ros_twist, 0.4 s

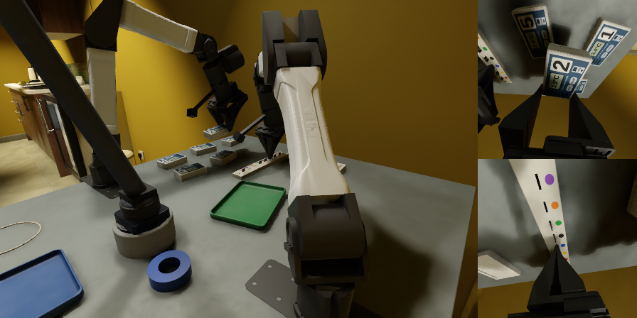R 431 18 825, 31 -1 -95, 7 100 1, 0. L 414 184 896, 42 -4 -91, 20 98 5, 50. Camera -170 -369 1094, 71 60 -36, 64 -77 -4

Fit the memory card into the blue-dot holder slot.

right_twist: {linear: {x: 0.001, y: 0.009, z: 0.001}, angular: {x: 0.03, y: -0.01, z: 0.00}}
right_gripper: {position: 0.015}
left_twist: {linear: {x: 0.000, y: 0.000, z: 0.000}, angular: {x: 0.00, y: 0.00, z: 0.00}}
left_gripper: {position: 0.040}
